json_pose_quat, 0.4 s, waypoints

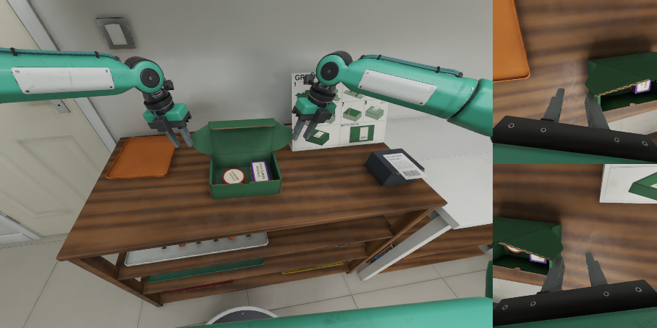R 616 -223 162, 2 19 -98, 28 -94 -18, 36. L 611 152 161, 2 -19 -98, -26 -95 18, 35. Base. Head -5 45. Camera 135 -7 528, 71 -6 -71, -8 -100 0
{"right": {"position": [0.616, -0.223, 0.162], "rotation": [0.093, -0.986, -0.138, -0.024], "gripper": 0.036}, "left": {"position": [0.611, 0.152, 0.161], "rotation": [0.095, 0.987, -0.128, 0.025], "gripper": 0.035}, "base": [0.000, 0.000, 0.000], "head": [-0.081, 0.781]}

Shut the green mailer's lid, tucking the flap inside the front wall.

{"right": {"position": [0.628, -0.234, 0.158], "rotation": [0.089, -0.995, -0.044, 0.010]}, "left": {"position": [0.623, 0.162, 0.157], "rotation": [0.090, 0.995, -0.034, -0.009]}}
